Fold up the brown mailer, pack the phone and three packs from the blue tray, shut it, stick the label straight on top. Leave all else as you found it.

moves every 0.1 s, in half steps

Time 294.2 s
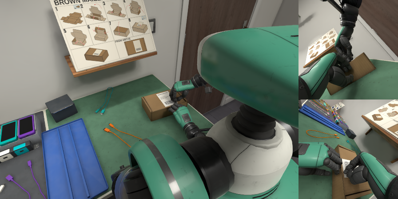C539 R534643419475597502403475506000t512547619i520543622m505551625r487551621l472553610e647591389 L535651409470558576522582447015t514469624i521438625m504438625r488437622l473435609e480644316

Rt505511494i500493497m500492497
R502502496t504507497i500497499m499496498r500503501l500503500 L500500497t501506500i500494500m499493500r500494500l500494500
R502488496t502491501i501512503m499510501r500510501l499510501 L501498492t501512500i500488500m500488500r500490500l500489500
R504468502t500472504i500530505m499524502r500521501l499525501 L501498484t500512500i500488500m500488500r500489500l500488500
R507444510t500465504i502536504m499530502r500523500l499524500 L502498476t500508500r500492500
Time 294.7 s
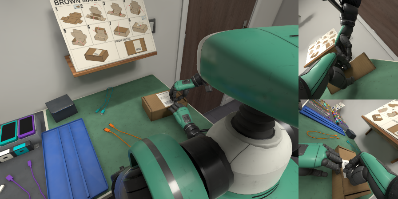C539 R535640419475597501403475506003t513540620i523554625m504561626r487561622l471564611e647590388 L535651407470558576522582447035t515478624i521428625m504428625r488429622l473425609e480645315

R517440520t500473503i500522501m500520500l501518499 L503498470
R527448535t500487501i498513499m500509499r500510499l502509498e513480493 L504496468
R538460546t501496501r500506499 L505498469
R542466551 L506498471e496500491
R540468552500498500500i499501499 L506496471
